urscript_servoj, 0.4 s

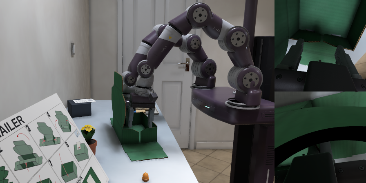R joints -11 37 25 87 0 32 8, 474 -105 15, 0 0 -100, 6 -100 0, 7. L joints -9 21 27 96 -1 32 -76, 459 125 87, 8 0 -100, -99 -6 -8, 72. Torso joints 695. Base. Camera 639 1087 413, -17 -97 -19, -99 17 1
servoj([-0.1992, 0.6447, 0.4282, 1.5166, -0.0015, 0.5526, 0.1365]) # right
rq_move(237) # right
servoj([-0.1644, 0.3706, 0.4637, 1.6736, -0.0201, 0.5545, -1.3297]) # left
rq_move(61) # left
set_torso([0.695])
set_base([0.000, 0.000, 0.0000])

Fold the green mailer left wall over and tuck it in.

servoj([-0.2005, 0.6601, 0.4353, 1.5113, -0.0021, 0.5365, 0.1375]) # right
rq_move(255) # right
servoj([-0.0954, 0.3581, 0.4379, 1.6732, 0.0052, 0.6540, -1.1841]) # left
rq_move(169) # left
set_base([0.000, 0.000, 0.0001])
